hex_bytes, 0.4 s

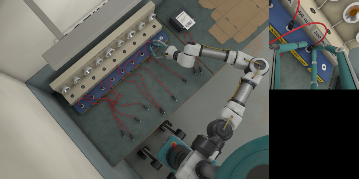R 113 1454 565, -63 55 55, 51 -23 83, 16, tips 0 -29 196, 5 5 200, -7 4 200. Base. Camera 1525, 0 98 18, 100 0 0

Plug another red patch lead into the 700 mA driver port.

800800800800800800F198008407FE80E7B77F5800800800800800800
